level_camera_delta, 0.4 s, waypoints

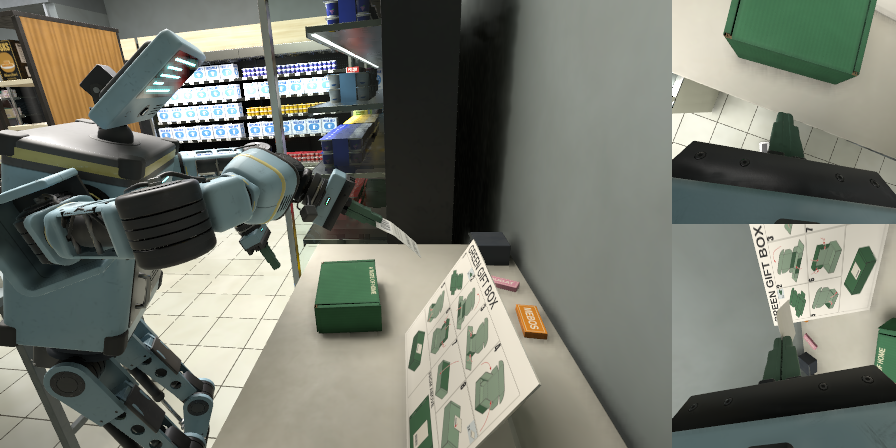R 61 264 709, 86 50 -4, -50 87 3, 0. L -206 460 932, 42 91 0, -1 0 -100, 0. Base. Camera 604, -3 35 94, 100 7 0

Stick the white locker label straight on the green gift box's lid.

R449578607500500500499 L621502540475508527500 B500500500
